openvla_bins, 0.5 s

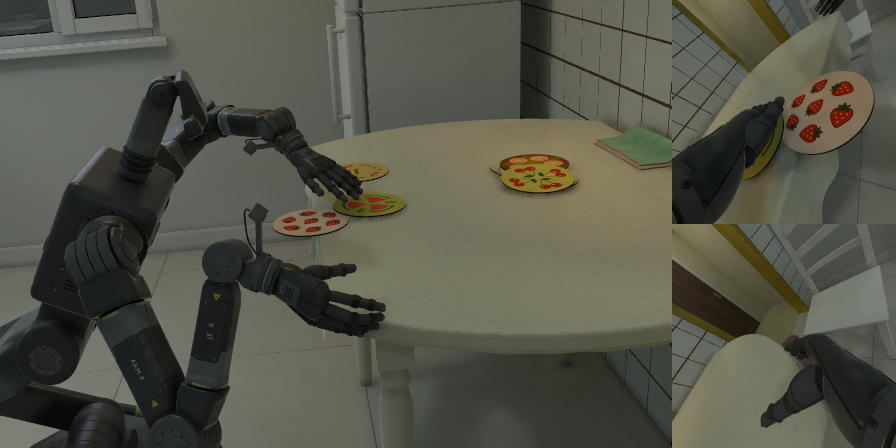R 43 104 1232, 91 2 42, 35 51 -79, 96, tips 15 -12 123, 21 106 124, 4 106 125, -13 107 122, -28 104 102. L -30 -40 1734, 26 94 24, -66 -1 75, 29, tips 56 -104 74, 27 -141 100, 5 -153 102, -18 -145 97, -40 -123 85. Camera 1333, -8 -93 -35

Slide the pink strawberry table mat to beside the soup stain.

128 128 128 128 128 128 255 128 128 128 128 128 128 128 128 128 128 128 128 128 128 128 103 144 115 134 155 141 77 128 128 128 128 128 128 128 128 128 128 128 128 128 128 128
